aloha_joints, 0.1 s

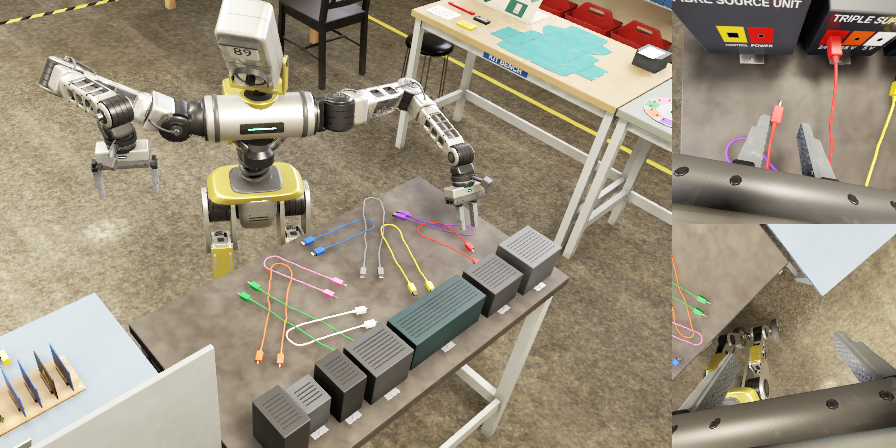R joints -2 119 25 114 126 -97 33, 320 -338 337, 0 0 -100, 0 -100 0, 110. L joints 102 125 -112 109 79 -53 2, 267 588 80, 47 12 -88, 26 -97 0, 33. Torso joints 446. Base. Camera 1575 -192 1289, -73 21 -65, 21 97 8
[1.789, 2.185, -1.950, 1.908, 1.373, -0.924, 0.027, 0.30, -0.036, 2.071, 0.444, 1.983, 2.191, -1.696, 0.577, 1.00, 0.446, 0.000, 0.000, 0.000]

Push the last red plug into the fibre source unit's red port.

[1.815, 2.212, -2.031, 1.865, 1.397, -0.840, -0.089, 0.30, -0.037, 2.070, 0.443, 1.983, 2.190, -1.694, 0.577, 1.00, 0.446, 0.000, 0.000, 0.000]
